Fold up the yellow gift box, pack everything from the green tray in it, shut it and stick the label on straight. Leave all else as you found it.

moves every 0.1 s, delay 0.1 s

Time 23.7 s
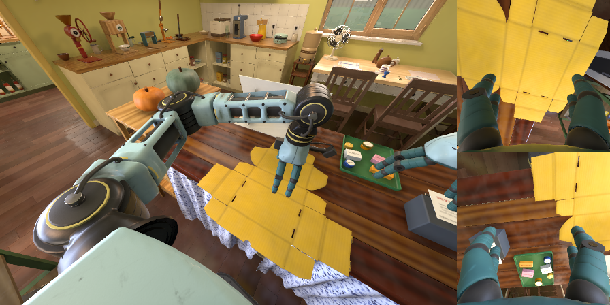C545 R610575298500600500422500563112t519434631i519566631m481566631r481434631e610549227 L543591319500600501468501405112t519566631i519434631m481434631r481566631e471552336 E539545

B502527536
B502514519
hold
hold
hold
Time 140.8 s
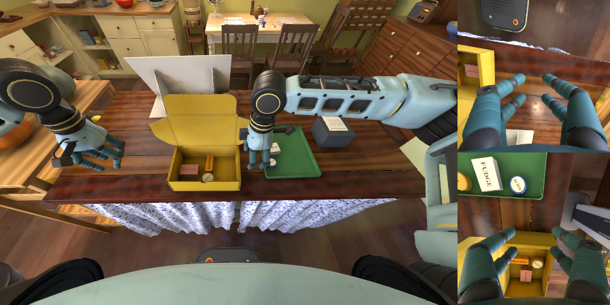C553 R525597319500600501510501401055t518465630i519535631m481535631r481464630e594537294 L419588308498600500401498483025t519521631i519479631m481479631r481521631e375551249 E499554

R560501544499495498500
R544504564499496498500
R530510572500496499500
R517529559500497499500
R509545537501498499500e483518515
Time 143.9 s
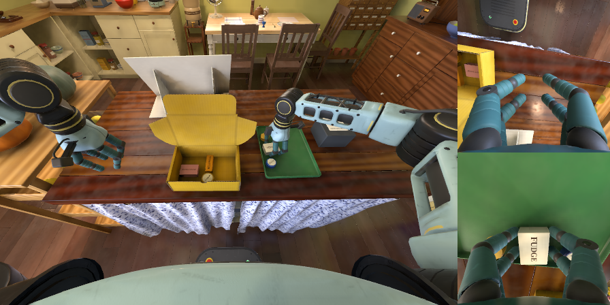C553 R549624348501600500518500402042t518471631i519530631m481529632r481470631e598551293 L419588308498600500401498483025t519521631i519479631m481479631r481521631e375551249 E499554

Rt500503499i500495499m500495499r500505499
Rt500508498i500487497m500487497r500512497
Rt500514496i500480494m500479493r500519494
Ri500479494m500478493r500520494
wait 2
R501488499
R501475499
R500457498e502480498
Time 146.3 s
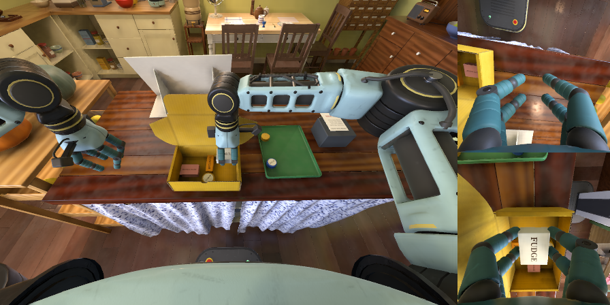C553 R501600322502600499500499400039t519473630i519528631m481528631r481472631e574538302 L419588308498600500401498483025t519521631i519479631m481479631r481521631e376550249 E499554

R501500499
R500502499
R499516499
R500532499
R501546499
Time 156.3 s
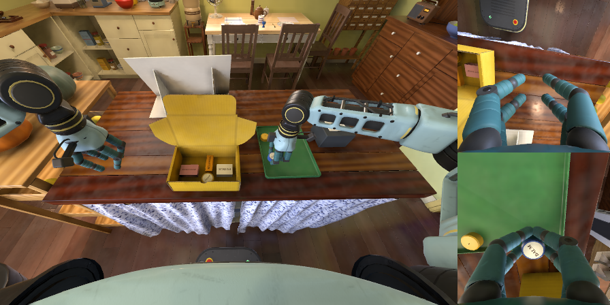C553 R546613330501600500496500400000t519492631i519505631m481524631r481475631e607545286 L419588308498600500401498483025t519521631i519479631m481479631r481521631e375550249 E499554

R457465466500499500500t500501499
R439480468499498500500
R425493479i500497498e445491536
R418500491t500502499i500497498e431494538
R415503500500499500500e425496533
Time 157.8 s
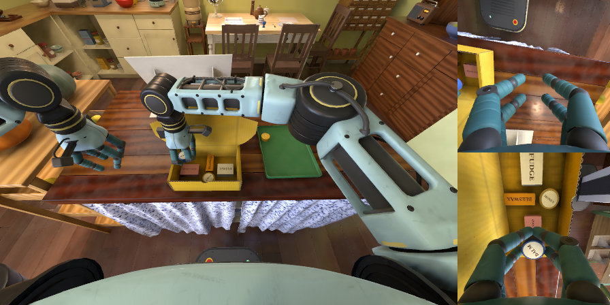C553 R468600322502600500500500400000t519492630i519505630m481524631r481475631e542540301 L419587308498600500401498483025t519521631i519479631m481479631r481521631e376550249 E499554

hold
hold
R500499499
hold
R502507499
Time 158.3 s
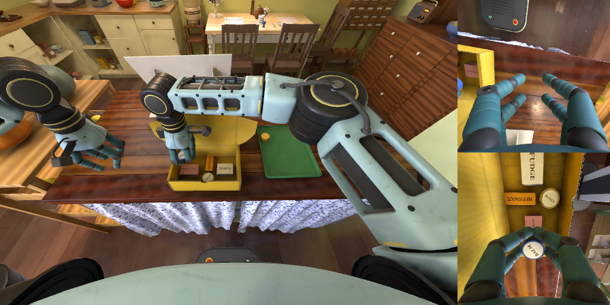C553 R468600322501600500500500400000t519492630i519505630m481524631r481475631e541540301 L419587308498600500401498483025t519521631i519479631m481479631r481521631e376550249 E499554

R503520499
R503533499
R502541499i500496499
R502540499
R502532499
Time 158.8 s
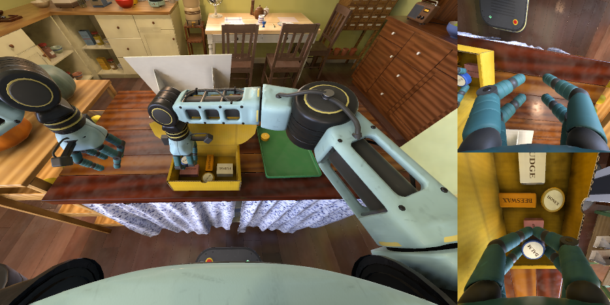C553 R468610322501600500500500400000t519492630i519505630m481524631r481475631e541545301 L419587308498600500401498483025t519521631i519479631m481479631r481521631e376550249 E499554

R501520499t500499500i500500499m500497499r500503499
R501510499t500488501i500513501m500502500r500499500
R501504499t500478501i500525501m500507500r500495500
Rt500477500i500527500m500508500r500494500
Rt500482500i500523500m500507500r500494500
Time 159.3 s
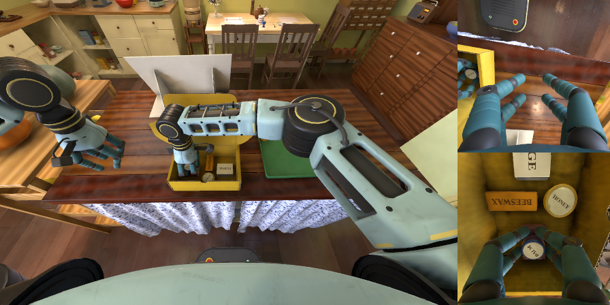C553 R468619322501600500500500400014t519483631i519513631m481526631r481473631e540550301 L419587308498600500401498483025t519521631i519479631m481479631r481521631e376550249 E499554

Rt500492499i500519499m500504500
Rt500498500i500506500r500498500
Rt500501500i500500501
Ri500497500
Rt500502500i500497500
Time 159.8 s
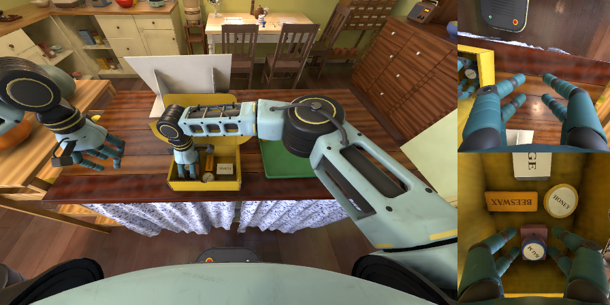C553 R468620322501600500500500400052t519467631i519535631m481532631r481468631e540550301 L419587308498600500401498483025t519521631i519479631m481479631r481521631e376550249 E499554

R502498498
hold
Ri500499500
R501499499
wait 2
R501485499e498491500
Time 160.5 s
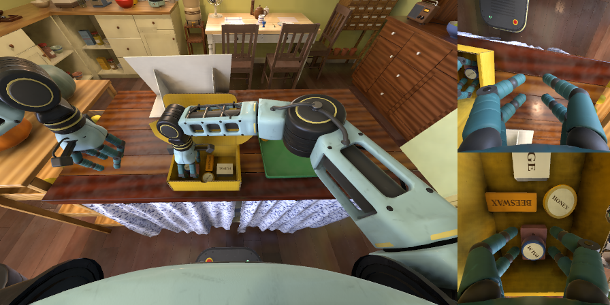C553 R469619322501600500500500400048t519468631i519532631m481532631r481468631e541550301 L419587308498600500401498483025t519521631i519479631m481479631r481521631e376550249 E499554

R502469499e502482500
R507451499e509473501
R517444497t500504500i500495500m500496500r500505500
R541454497t500503500m500495500
R565472495499501500500t500504500m500496500r500504500
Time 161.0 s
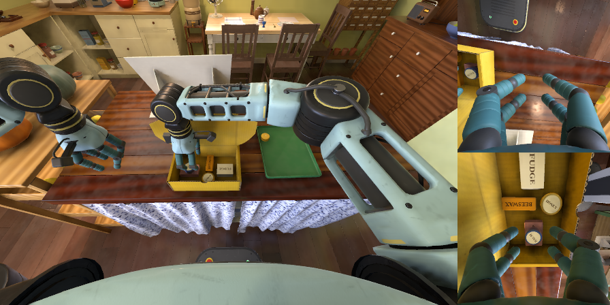C553 R472603321501600501500501400045t519470631i519531631m481531631r481470631e544542302 L419588308498600500401498483025t519521631i519479631m481479631r481521631e376550249 E499554

R583488495t500504499i500493499m500493499r500506499e579489502
R589494494499501499500t500500501i500499500m500499500r500501500e583493494
R591496493t500500501e582495485
R590497492t500499501e581498476
R590498493499501499500e578500467
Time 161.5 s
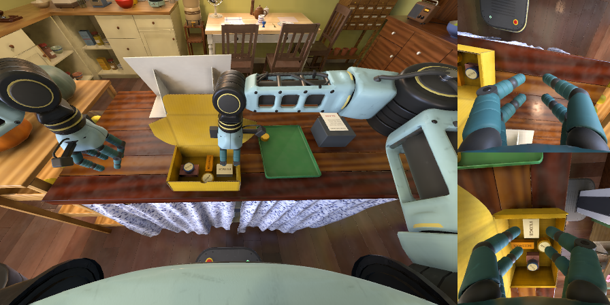C553 R507598319500600501499501400038t519472632i519527631m481526631r481473631e577537301 L419588308498600500401498483025t519521631i519479631m481479631r481521631e375550249 E499554

R588498497
R581499515
R570501537498501498500
R552503560
R533505575499501498500e484505514
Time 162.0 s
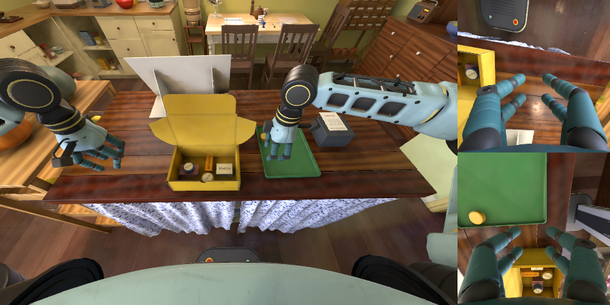C553 R541597327500600500497500400039t519472632i519527631m481527631r481473631e605539287 L418587309498600500401498483025t519521631i519479631m481479631r481521631e375550249 E499554

R515508583e465505527
R502513583501501499500e450507534
R496528568e450515530
R495541549e457522523
R498535527e474517512
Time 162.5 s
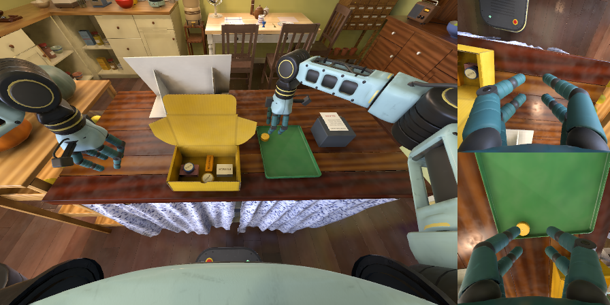C553 R546604359500600497496497400039t519472632i519527631m481527631r481473631e591542296 L419588308498600500401498483025t519521631i519479631m481479631r481521631e375550249 E499554

R500520511e488509505
Re497502501
hold
hold
hold
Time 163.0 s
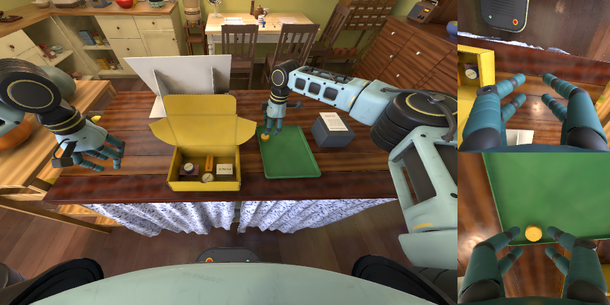C553 R545611364501600499496499400039t519472632i519527631m481527631r481473631e585546300 L419588308498600500401498483025t519521631i519479631m481479631r481521631e375550249 E499554

hold
hold
R500500499
hold
hold
hold
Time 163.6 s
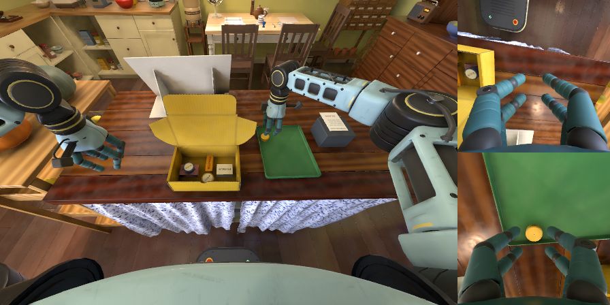C553 R545612364501600500496500400039t519472632i519527631m481527631r481473631e585546300 L419588308498600500401498483025t519521631i519479631m481479631r481521631e375550249 E499554

R498513499t500497499i500503500m500504500r500496500
R496527499
R497535499t500498500i500503500m500503500
R499533500
R501522499
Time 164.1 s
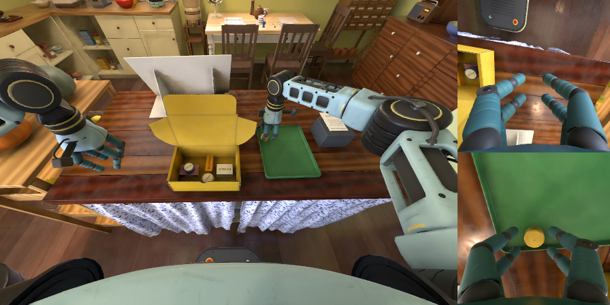C553 R544620365501600499496499400044t519469631i519530631m481530631r481470631e583550300 L419588308498600500401498483025t519521631i519479631m481479631r481521631e375550249 E499554

hold
hold
Rt500505500i500495500m500495500r500505500
hold
Rt500506500
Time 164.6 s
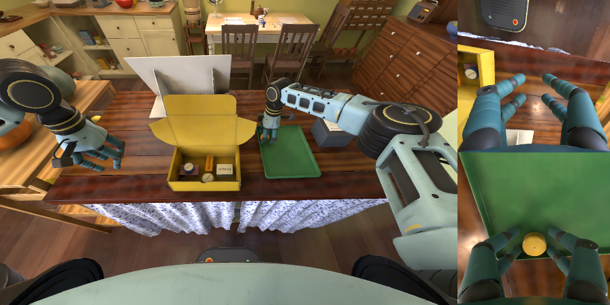C553 R544625365501600500496500400040t519472631i519529631m481529631r481471631e582553301 L419588308498600500401498483025t519521631i519479631m481479631r481521631e375550249 E499554

Rt500506500i500495500m500495500r500505500
Rt500506500i500495500m500495500r500505500
Rt500506500i500495500m500495500
Rt500506500i500495500m500495500r500504500
Rt500506500i500495500m500495500r500504500
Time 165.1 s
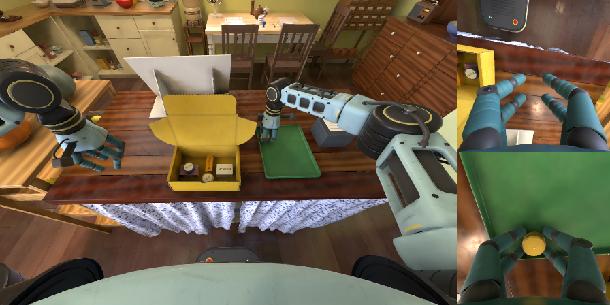C553 R544625365501600500496500400025t519481631i519522631m481522631r481478631e582553301 L419588308498600500401498483025t519521631i519479631m481479631r481521631e375550249 E499554

Rt500506500i500495500m500495500r500504500
Rt500506500i500495500m500495500r500504500
Rt500501500i500495500m500499500r500505500
Ri500495500r500499500
Ri500495500m500500499r500499500
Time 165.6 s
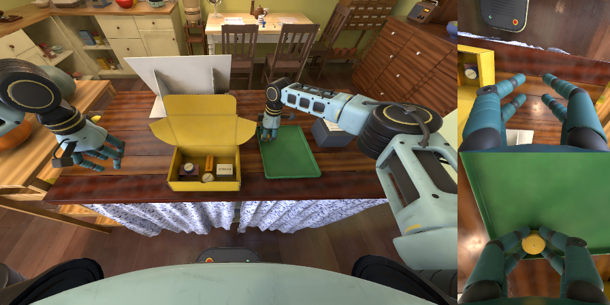C553 R544625365501600500496500400012t519487632i519515631m481519632r481482631e582553301 L419588308498600500401498483025t519521631i519479631m481479631r481521631e375550249 E499554

Rt500504499i500497499m500495499r500504499
Rt500509496i500492496m500488496r500513496
Rt500512495i500489495m500485495r500517494
Ri500489495
Rt499506498i500490496r500514495
